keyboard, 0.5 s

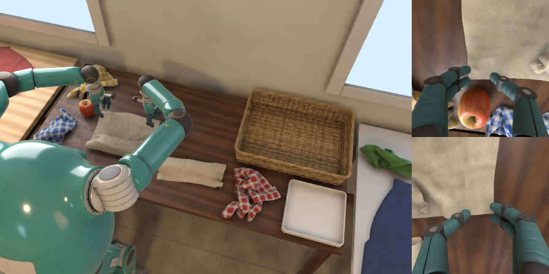R -213 1250 985, 1 100 1, 23 -1 97, 35, tips 0 -27 146, 12 25 147, -12 26 147. L -444 1245 1033, 1 100 4, -20 4 -98, 34, tips 0 26 146, 12 -25 146, -12 -26 147. Base. Camera 2050, 1 81 58, 100 -2 0

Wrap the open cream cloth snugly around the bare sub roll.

R> a2 f22 w2 x1 L> a4 f25 s1 k1 q2
